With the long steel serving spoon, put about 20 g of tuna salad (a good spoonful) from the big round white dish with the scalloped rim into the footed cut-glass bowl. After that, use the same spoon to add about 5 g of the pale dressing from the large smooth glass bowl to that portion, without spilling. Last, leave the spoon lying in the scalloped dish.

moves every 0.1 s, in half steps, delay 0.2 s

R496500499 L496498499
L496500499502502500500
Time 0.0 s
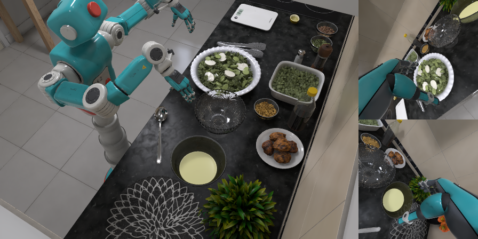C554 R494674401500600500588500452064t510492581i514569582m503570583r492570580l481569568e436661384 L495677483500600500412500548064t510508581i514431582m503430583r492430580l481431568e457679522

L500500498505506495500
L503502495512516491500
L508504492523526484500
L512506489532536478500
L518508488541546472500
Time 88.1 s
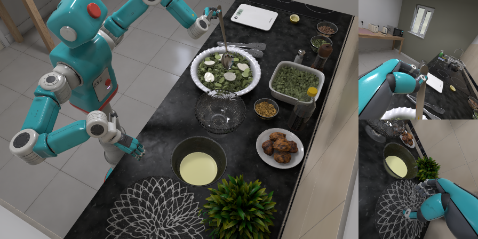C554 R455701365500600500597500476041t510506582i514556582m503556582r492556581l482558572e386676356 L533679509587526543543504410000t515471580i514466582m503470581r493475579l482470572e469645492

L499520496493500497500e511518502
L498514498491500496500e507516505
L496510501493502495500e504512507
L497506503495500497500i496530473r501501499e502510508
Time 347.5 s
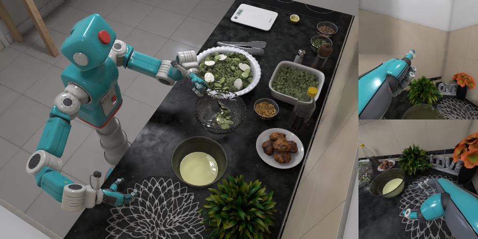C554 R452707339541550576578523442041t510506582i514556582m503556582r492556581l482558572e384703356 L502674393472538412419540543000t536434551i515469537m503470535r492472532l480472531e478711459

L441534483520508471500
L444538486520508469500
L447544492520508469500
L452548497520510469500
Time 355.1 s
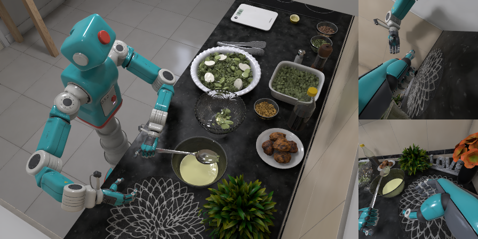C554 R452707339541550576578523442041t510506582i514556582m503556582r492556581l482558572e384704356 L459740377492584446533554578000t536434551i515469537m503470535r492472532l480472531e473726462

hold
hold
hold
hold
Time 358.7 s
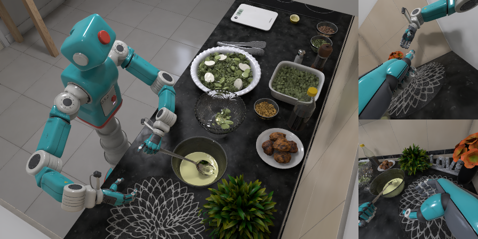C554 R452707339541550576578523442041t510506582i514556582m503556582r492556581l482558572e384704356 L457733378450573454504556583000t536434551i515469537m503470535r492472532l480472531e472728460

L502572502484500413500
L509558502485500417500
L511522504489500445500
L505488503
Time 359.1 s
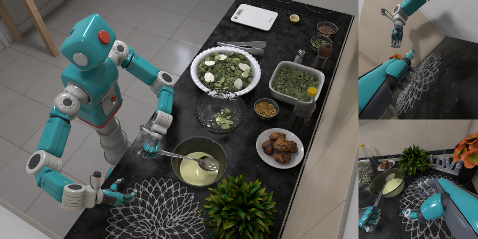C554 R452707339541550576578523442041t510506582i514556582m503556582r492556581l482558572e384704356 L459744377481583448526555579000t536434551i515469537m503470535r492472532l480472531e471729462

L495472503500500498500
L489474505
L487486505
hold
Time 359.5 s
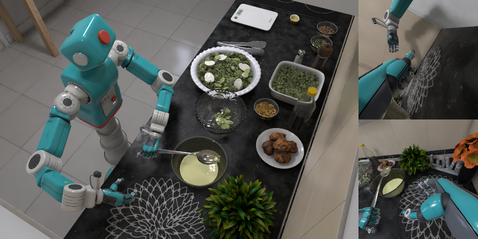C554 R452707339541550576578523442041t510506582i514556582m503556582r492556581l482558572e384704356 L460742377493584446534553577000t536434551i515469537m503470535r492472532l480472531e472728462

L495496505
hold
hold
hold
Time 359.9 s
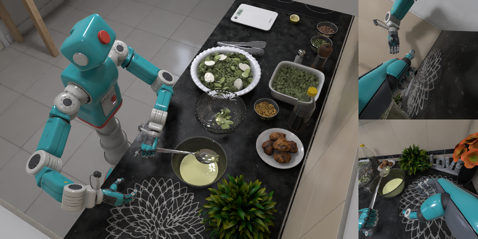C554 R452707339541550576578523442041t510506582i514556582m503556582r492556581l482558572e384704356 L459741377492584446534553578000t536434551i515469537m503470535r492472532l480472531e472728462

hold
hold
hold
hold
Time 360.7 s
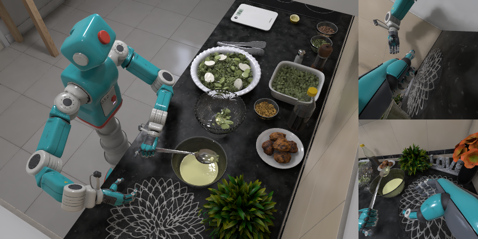C554 R452707339541550576578523442041t510506582i514556582m503556582r492556581l482558572e384704356 L459741377492584446534553578000t536434551i515469537m503470535r492472532l480472531e472728462

hold
hold
hold
hold
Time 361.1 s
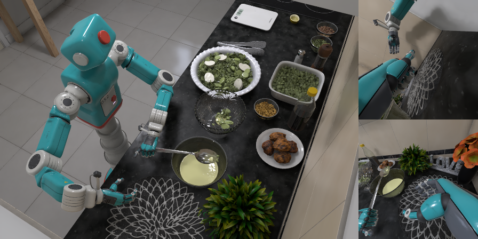C554 R452707339541550576578523442041t510506582i514556582m503556582r492556581l482558572e384704356 L459741377492584446534553578000t536434551i515469537m503470535r492472532l480472531e472728462

hold
hold
hold
hold
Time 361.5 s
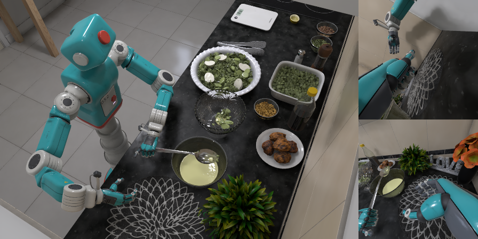C554 R452707339541550576578523442041t510506582i514556582m503556582r492556581l482558572e384704356 L459741377492584446534553578000t536434551i515469537m503470535r492472532l480472531e472728462

hold
hold
hold
hold
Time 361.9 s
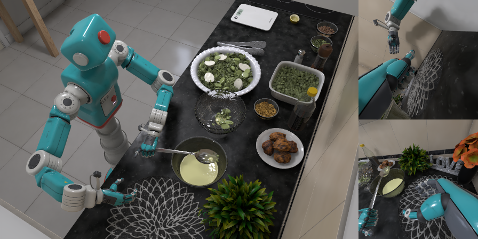C554 R452707339541550576578523442041t510506582i514556582m503556582r492556581l482558572e384704356 L459741377492584446534553578000t536434551i515469537m503470535r492472532l480472531e472728462

hold
hold
hold
hold
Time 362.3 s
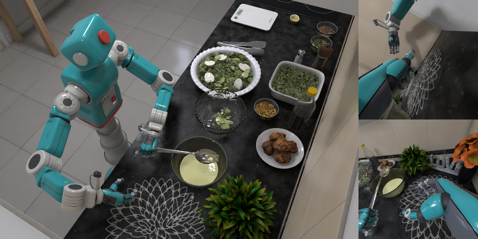C554 R452707339541550576578523442041t510506582i514556582m503556582r492556581l482558572e384704356 L459741377492584446534553578000t536434551i515469537m503470535r492472532l480472531e472728462

hold
hold
hold
hold
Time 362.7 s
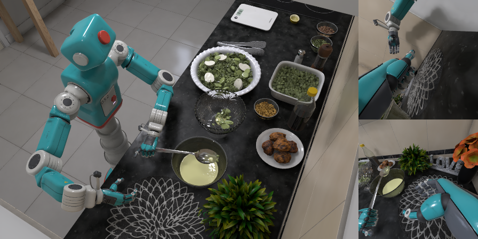C554 R452707339541550576578523442041t510506582i514556582m503556582r492556581l482558572e384704356 L459741377492584446534553578000t536434551i515469537m503470535r492472532l480472531e472728462

hold
hold
hold
hold
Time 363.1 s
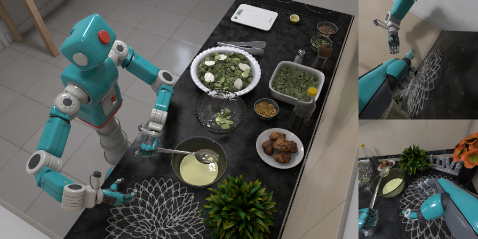C554 R452707339541550576578523442041t510506582i514556582m503556582r492556581l482558572e384704356 L459741377492584446534553578000t536434551i515469537m503470535r492472532l480472531e472728462

hold
hold
hold
hold
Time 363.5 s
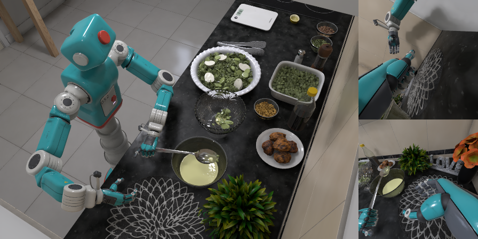C554 R452707339541550576578523442041t510506582i514556582m503556582r492556581l482558572e384704356 L459741377492584446534553578000t536434551i515469537m503470535r492472532l480472531e472728462

hold
hold
hold
hold
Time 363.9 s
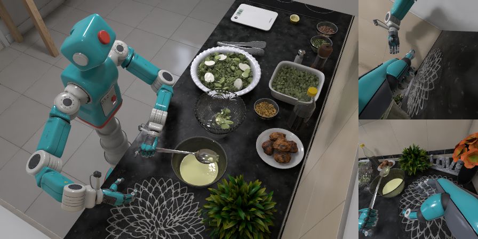C554 R452707339541550576578523442041t510506582i514556582m503556582r492556581l482558572e384704356 L459741377492584446534553578000t536434551i515469537m503470535r492472532l480472531e472728462

hold
hold
hold
hold
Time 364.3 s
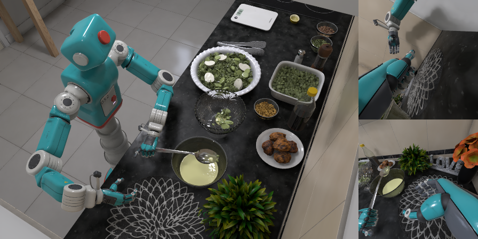C554 R452707339541550576578523442041t510506582i514556582m503556582r492556581l482558572e384704356 L459741377492584446534553578000t536434551i515469537m503470535r492472532l480472531e472728462

hold
hold
hold
hold
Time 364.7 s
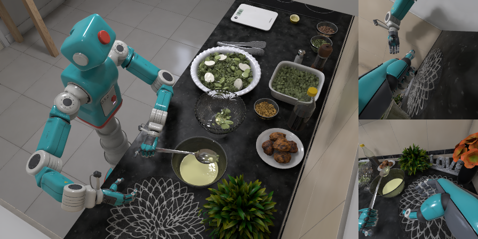C554 R452707339541550576578523442041t510506582i514556582m503556582r492556581l482558572e384704356 L459741377492584446534553578000t536434551i515469537m503470535r492472532l480472531e472728462

hold
hold
hold
hold
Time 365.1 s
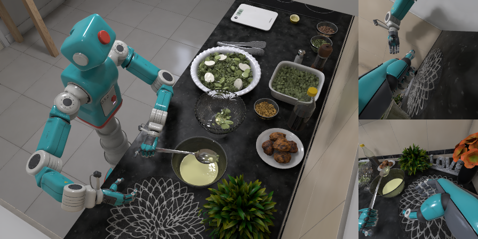C554 R452707339541550576578523442041t510506582i514556582m503556582r492556581l482558572e384704356 L459741377492584446534553578000t536434551i515469537m503470535r492472532l480472531e472728462

hold
hold
hold
hold
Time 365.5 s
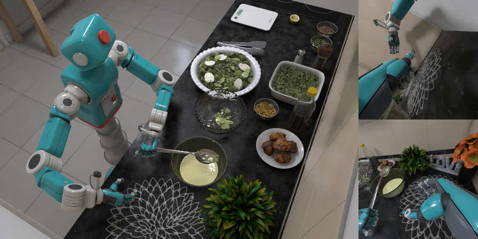C554 R452707339541550576578523442041t510506582i514556582m503556582r492556581l482558572e384704356 L459741377492584446534553578000t536434551i515469537m503470535r492472532l480472531e472728462

hold
hold
hold
hold
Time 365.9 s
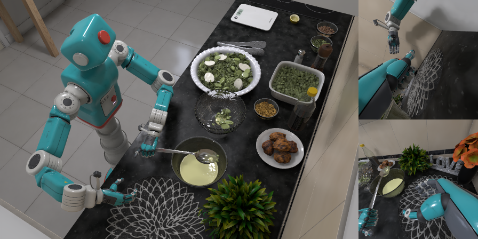C554 R452707339541550576578523442041t510506582i514556582m503556582r492556581l482558572e384704356 L459741377492584446534553578000t536434551i515469537m503470535r492472532l480472531e472728462

hold
hold
hold
hold
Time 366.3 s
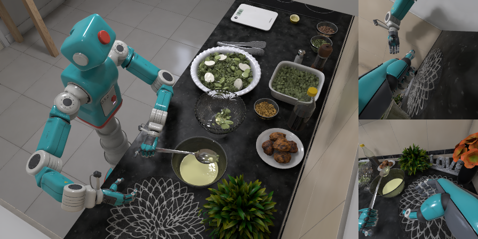C554 R452707339541550576578523442041t510506582i514556582m503556582r492556581l482558572e384704356 L459741377492584446534553578000t536434551i515469537m503470535r492472532l480472531e472728462

hold
hold
hold
hold
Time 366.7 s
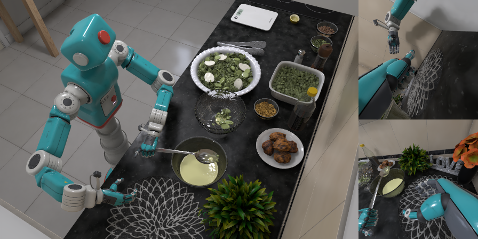C554 R452707339541550576578523442041t510506582i514556582m503556582r492556581l482558572e384704356 L459741377492584446534553578000t536434551i515469537m503470535r492472532l480472531e472728462

hold
hold
hold
hold
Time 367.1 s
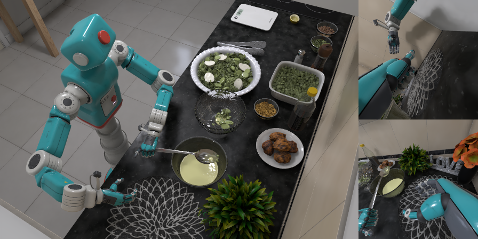C554 R452707339541550576578523442041t510506582i514556582m503556582r492556581l482558572e384704356 L459741377492584446534553578000t536434551i515469537m503470535r492472532l480472531e472728462

hold
hold
hold
hold
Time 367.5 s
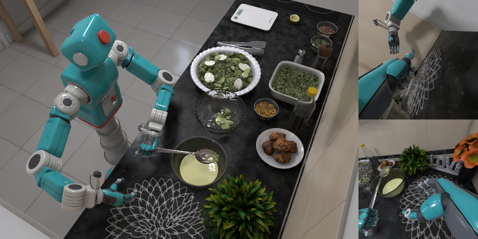C554 R452707339541550576578523442041t510506582i514556582m503556582r492556581l482558572e384704356 L459741377492584446534553578000t536434551i515469537m503470535r492472532l480472531e472728462

hold
hold
hold
hold
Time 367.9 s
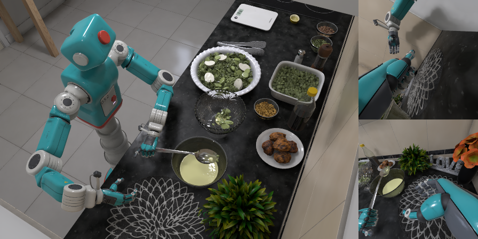C554 R452707339541550576578523442041t510506582i514556582m503556582r492556581l482558572e384704356 L459741377492584446534553578000t536434551i515469537m503470535r492472532l480472531e472728462

hold
hold
hold
L489474505503500524500
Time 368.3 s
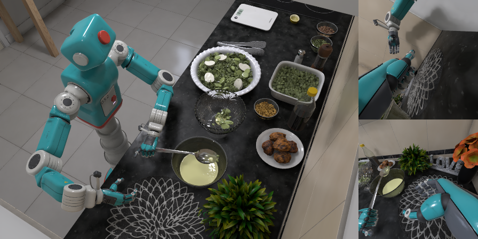C554 R452707339541550576578523442041t510506582i514556582m503556582r492556581l482558572e384704356 L459741377492584446534553578000t536434551i515469537m503470535r492472532l480472531e472728462

L483452506509500549500
L489448505512502561500
L501460504511502559500
L507480503508500545500
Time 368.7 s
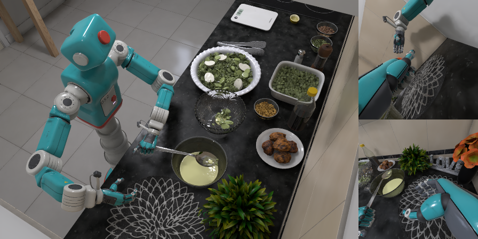C554 R452707339541550576578523442041t510506582i514556582m503556582r492556581l482558572e384704356 L457735378474582449521556580000t536434551i515469537m503470535r492472532l480472531e472727462

L509498502505500530500
L504510501501500514500
L500512502
L499508504
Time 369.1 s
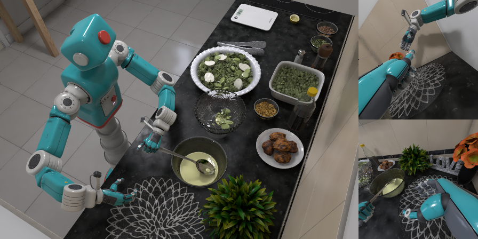C554 R452707339541550576578523442041t510506582i514556582m503556582r492556581l482558572e384704356 L458732378450573454505555583000t536434551i515469537m503470535r492472532l480472531e471728460

hold
hold
hold
hold
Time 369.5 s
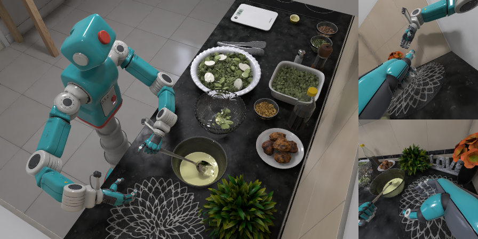C554 R452707339541550576578523442041t510506582i514556582m503556582r492556581l482558572e384704356 L458733378449573454505556583000t536434551i515469537m503470535r492472532l480472531e471729460

hold
hold
L500506502498500490500
L500540502491500451500
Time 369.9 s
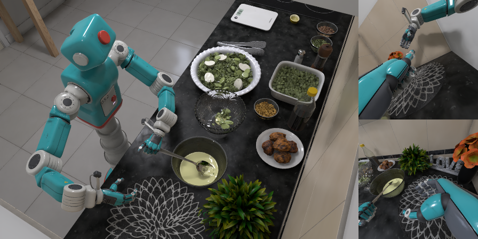C554 R452707339541550576578523442041t510506582i514556582m503556582r492556581l482558572e384704356 L458733378449573454505556583000t536434551i515469537m503470535r492472532l480472531e471729460

L501572504484500413500
L507558503485500417500
L513522501489500445500
L507490503
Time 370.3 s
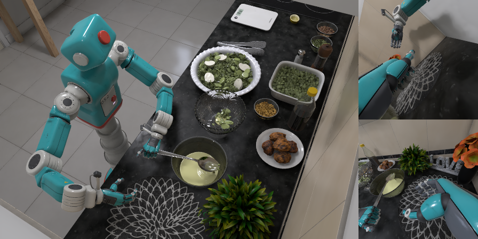C554 R452707339541550576578523442041t510506582i514556582m503556582r492556581l482558572e384704356 L459743377480583448527555579000t536434551i515469537m503470535r492472532l480472531e470730461

L495472505499500496500
L487474505501500504500
L487484505
L491494504
